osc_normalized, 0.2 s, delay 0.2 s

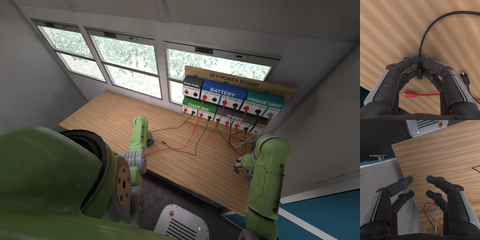R 413 -178 222, 1 0 -100, 24 97 0, 26, tips 19 -21 147, 18 21 147, -18 21 147, -18 -21 146. L 445 450 15, 3 2 -100, 68 -73 0, 0, tips 18 6 148, 18 -7 148, -18 -14 146, -18 14 146. Base. Camera 101 30 858, 59 26 -76, 40 -92 0

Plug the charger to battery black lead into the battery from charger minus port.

[0.000, 0.000, 0.000, 0.000, 0.000, 0.000, 0.58, 0.000, 0.000, 0.000, 0.000, 0.000, 0.000, 0.000, 0.000, 0.000, 0.000, 0.000, 0.000, 0.000, 0.000, 0.000, 0.000, 0.000, 0.000, 1.00, 0.000, -0.100, -0.117, 0.000, 0.116, -0.191, 0.000, 0.125, -0.168, 0.000, -0.124, -0.174, 0.000, 0.000, 0.000]
